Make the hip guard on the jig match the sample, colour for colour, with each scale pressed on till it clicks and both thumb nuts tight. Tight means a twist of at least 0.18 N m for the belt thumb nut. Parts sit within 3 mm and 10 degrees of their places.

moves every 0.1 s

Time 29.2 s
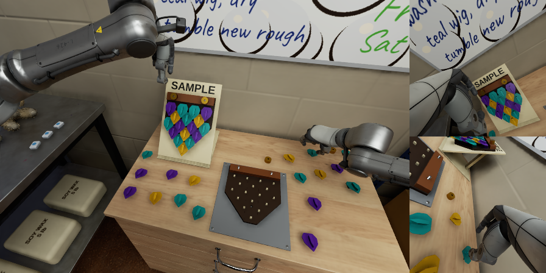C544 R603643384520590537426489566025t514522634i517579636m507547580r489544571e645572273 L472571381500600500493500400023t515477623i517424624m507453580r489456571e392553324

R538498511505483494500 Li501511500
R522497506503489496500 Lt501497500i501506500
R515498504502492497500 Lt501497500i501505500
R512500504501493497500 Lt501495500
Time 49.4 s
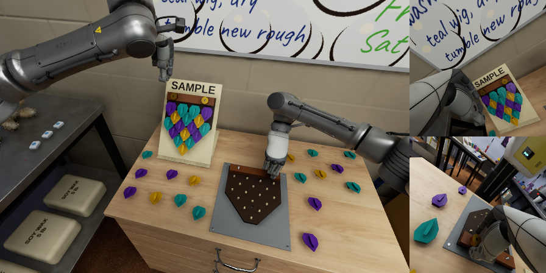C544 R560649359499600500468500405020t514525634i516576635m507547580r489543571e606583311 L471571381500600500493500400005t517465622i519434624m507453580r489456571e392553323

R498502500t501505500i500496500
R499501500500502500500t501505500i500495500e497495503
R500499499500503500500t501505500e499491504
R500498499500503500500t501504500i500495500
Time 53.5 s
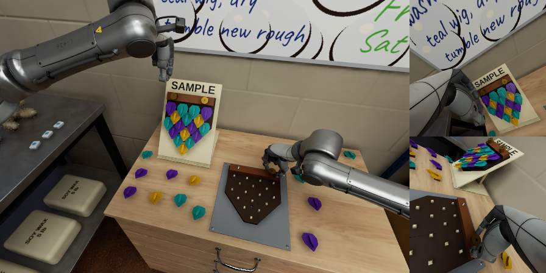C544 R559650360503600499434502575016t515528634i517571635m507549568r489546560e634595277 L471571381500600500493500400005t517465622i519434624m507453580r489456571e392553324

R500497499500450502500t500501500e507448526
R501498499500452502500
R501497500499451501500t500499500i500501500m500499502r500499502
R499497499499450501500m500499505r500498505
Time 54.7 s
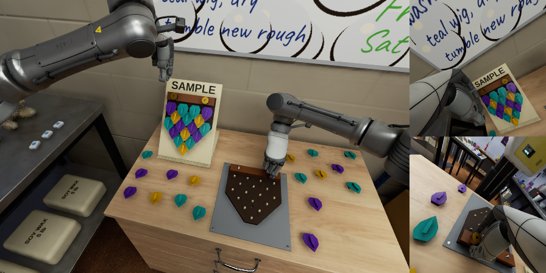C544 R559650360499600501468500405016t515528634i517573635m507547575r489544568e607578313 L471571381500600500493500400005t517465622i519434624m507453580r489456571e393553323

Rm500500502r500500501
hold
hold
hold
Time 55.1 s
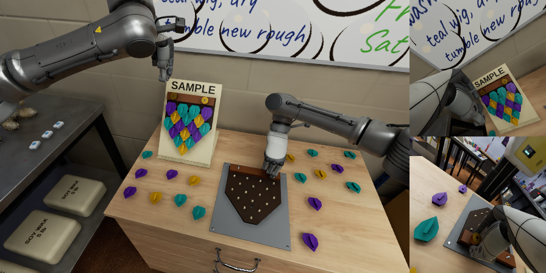C544 R559650360500600500468500405016t515528634i517573635m507547577r489544569e606578313 L471571381500600500493500400005t517465622i519434624m507453580r489456571e392553323

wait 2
Ri499500501
hold
R500499498
Rm499500502r500499501
Rr500499502
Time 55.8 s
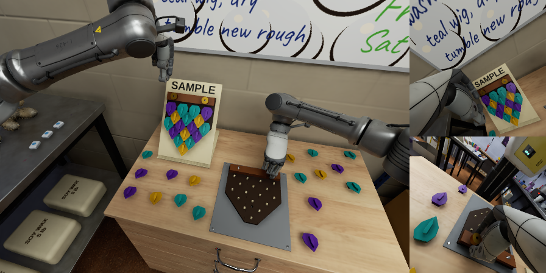C544 R559650360500600500468500405017t515528634i516574636m507547578r489544569e606578313 L471571381500600500493500400005t517465622i519434624m507453580r489456571e392553323

hold
Rm500500502
Rt500499500i501497499r500500501
Rt500502501i500494500
R500499499500501500500t500503501i500494500
R500498499500502500500t501504501i500499500
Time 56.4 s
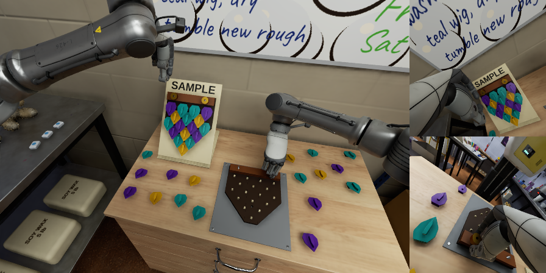C544 R559650359500600500467500406013t515530635i516571636m507547580r489543571e606578313 L471571381500600500493500400005t517465622i519434624m507453580r489456571e392553323

R501499499500502500500t500503500i500498499
R501499499500503500500t500504499i501491498m500500499r500500499
R500499499500504500500t501508497i502487497m500500497r500500497
R500499499500517500500t500508498i502486497
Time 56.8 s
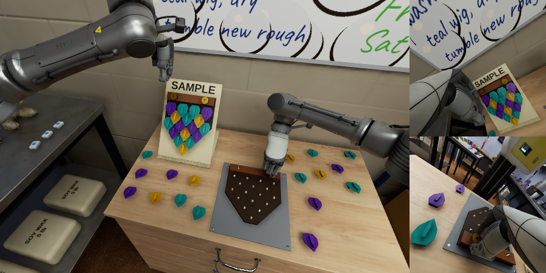C544 R559650359500600500460500408010t516533634i517570636m507547578r489543569e607578312 L471571381500600500493500400005t517465622i519434624m507453580r489456571e392553323

R500499499500537500500t500508497i502486496m500500496r500500497e522501485
R501499499501550500500t501509497m500500497r500500497
R501499500501554500500t501510497m500500497r500500497
R501499500501554501500t501510498m500500497r500500497e537499467
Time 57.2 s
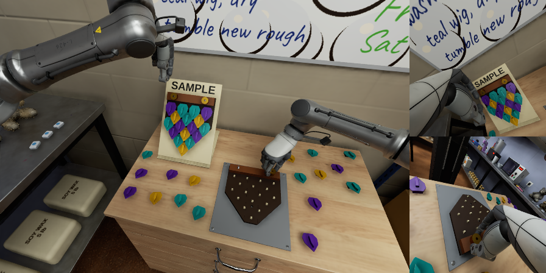C544 R559650360502600500409501459009t516532634i517569636m507547575r489543566e621578303 L471571381500600500493500400005t517465622i519434624m507453580r489456571e392553324

R501499500501554501500t501509498m500500497r500501497
R501500500501553500500
R501500500501550500500t501510497m500500497r500501497
R500500500501547501500e517516470
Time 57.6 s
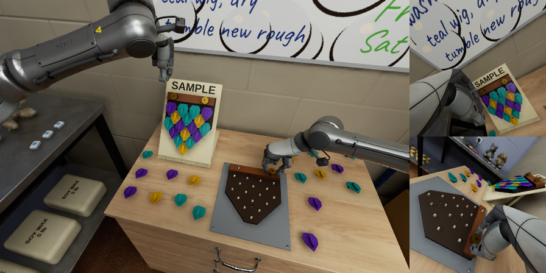C544 R559650360502600498406503535010t516532634i517568635m507548571r489544562e634576289 L471571381500600500493500400005t517465622i519434624m507453580r489456571e392553324

R500501499502547501500t501510498m500500497r500501498e508544465
R500500499502549500500
R500500500502552500500t501510497i501489497m500501498r500502499
R499500500502553500500t501511497
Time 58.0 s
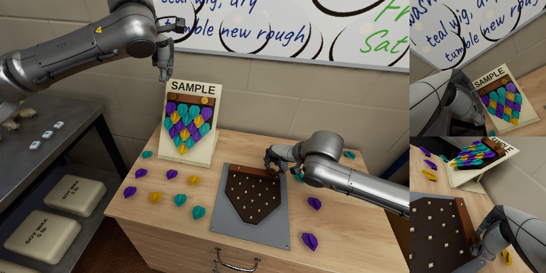C544 R559650360500600498456502590011t515531634i517567635m507548568r489546561e635594277 L471571381500600500493500400005t517465622i519434624m507453580r489456571e392553324

R499500500502554499500
R499500500501555499500
R499500500501555499500e455539517
R499500500500549498500e457527522
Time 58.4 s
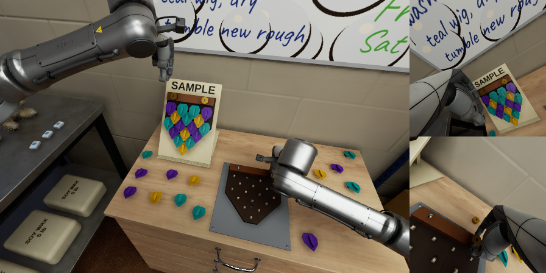C544 R559650360498600499535501594011t515530634i517567635m507548568r489547560e620614278 L471571381500600500493500400005t517465622i519434624m507453580r489456571e392553324

R499499500500529498500i501492497
R499499499500510498500
hold
hold
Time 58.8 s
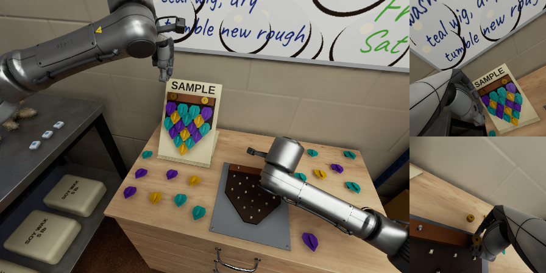C544 R559650360499600499550501586011t515530634i517567635m507548568r489547560e613618281 L471571381500600500493500400005t517465622i519434624m507453580r489456571e392553324

R500499500500498499500t502509498i501494499
R499499500500496500500t500503500i500498500
R500499500501493500500t500499500i500501500
R500499500501487500500
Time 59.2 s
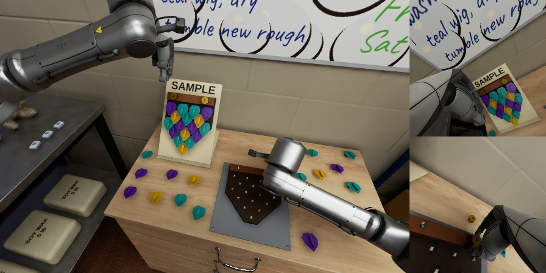C544 R559650360500600500542500591014t515528634i517568635m507548568r489547560e615617281 L471571381500600500493500400005t517465622i519434624m507453580r489456571e392553324

R500499499500471500500i500501500
R500498499500455500500t500500499i500501500e539468487
R501497499500448501500t500498500i500503500
R501497498500447502500
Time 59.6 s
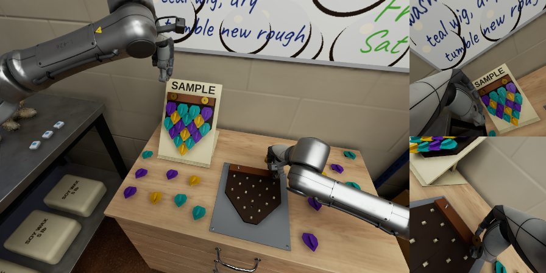C544 R559650360502600499477501597016t515527634i517570635m507548568r489547560e629605277 L471571381500600500493500400005t517465622i519434624m507453580r489456571e392553324

R500498498500447502500
R500498499500447502500t500501500i500502500m500499504r500498504
R501497499500450502500i500502500m500499507r500499506
R501497499499453502500r500499506e499453529
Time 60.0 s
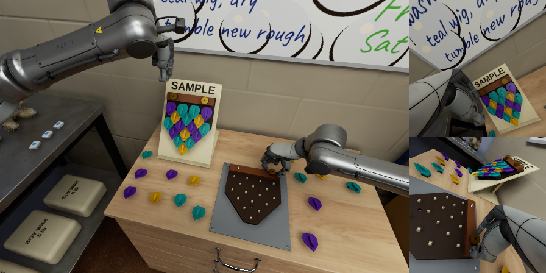C544 R560650360502600500415502553019t515527634i515577636m507547573r489545565e637583281 L471571381500600500493500400005t517465622i519434624m507453580r489456571e392553323

R500498498499454501500m500499503r500499503
R497497496499453501500i502494499m500500502
R494497492498450501500i502493499
R493498488497447501500i502493499
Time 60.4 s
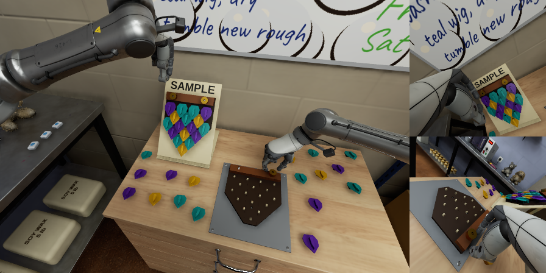C544 R559650359501600500401501484016t515527634i516573635m507547575r489544567e630576292 L471571380500600500493500400005t517465622i519434624m507453580r489456571e392553322

R495498488499445500500m500500501r500500501
R498498497500446500500i500499500e456502540
R499501500498446499500e453496540
R500502501498446498500i499502500m500500502r500500502e454494535
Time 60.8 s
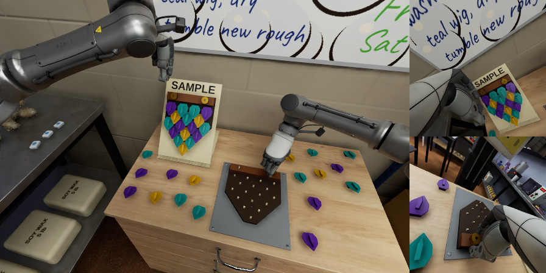C544 R559650360499600501444500417016t515527634i517573635m507547576r489544568e614577308 L471571381500600500493500400005t517465622i519434624m507453580r489456571e392553324

R500501500499458498500
R500498499499481498500
R500498498500495499500i500499500
hold
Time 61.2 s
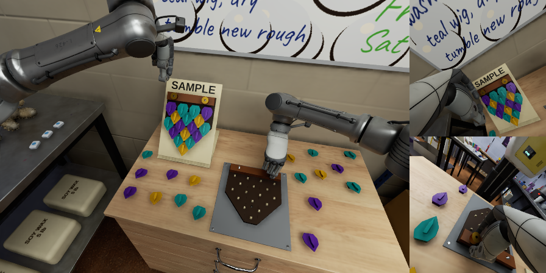C544 R559650360499600501469500405017t515527634i516574635m507547578r489544569e606576314 L471570381500600500493500400005t517465622i519434624m507453580r489456571e392553324

hold
hold
hold
hold
hold
